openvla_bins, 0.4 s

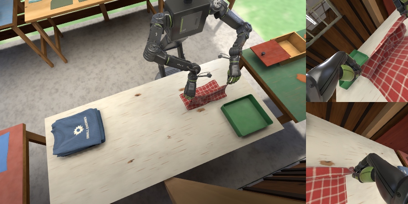R 273 -36 1109, 6 42 90, -18 89 -41, 0, tips 15 39 125, 20 52 126, 4 48 126, -13 47 122, -28 49 109. L 572 -148 1150, 3 71 70, 5 -70 71, 0, tips 15 -42 124, 22 -48 125, 4 -49 126, -12 -47 122, -27 -49 110. Base. Camera 1138, -4 -43 -90

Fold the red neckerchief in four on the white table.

117 120 157 135 129 128 0 128 128 128 128 128 128 128 128 128 128 128 128 128 128 128 115 117 159 133 129 128 0 128 128 128 128 128 128 128 128 128 128 128 128 128 128 128 128 128 128
